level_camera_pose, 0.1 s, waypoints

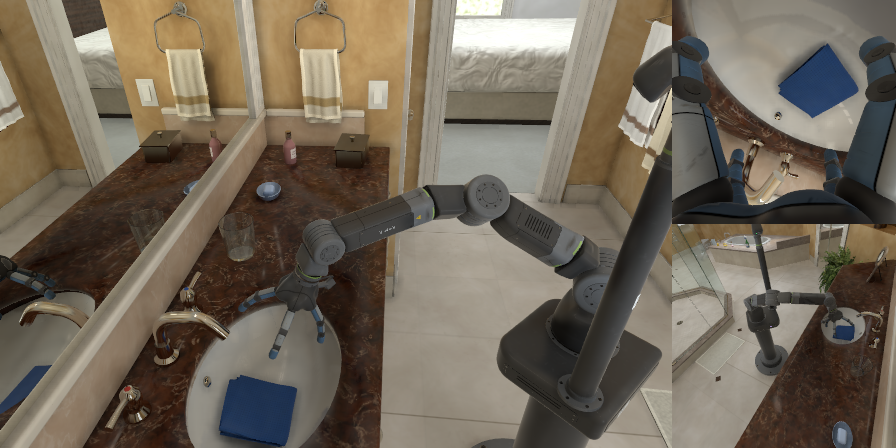R -147 767 758, -43 90 -4, -9 -8 -99, 150, tips 0 -99 139, 99 0 139, 0 98 139, -98 0 139. Camera 1684, -1 54 84, 100 3 0
R463692439457590496491492401150t500500500i500500500m500500500r500500500

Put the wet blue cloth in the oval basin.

R475668452457590496491492401150t500500501m500499501
